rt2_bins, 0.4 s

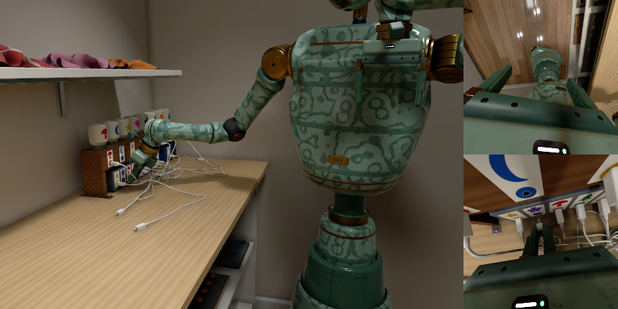R 309 -688 38, 18 -48 -86, -94 -35 0, 11. L 295 141 359, 0 0 -100, 0 -100 0, 110. Base. Camera 1132 300 412, -81 -55 -22, -56 83 0

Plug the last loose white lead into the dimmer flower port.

0 130 119 127 127 127 128 255 128 128 128 128 128 128 0 128 128 128
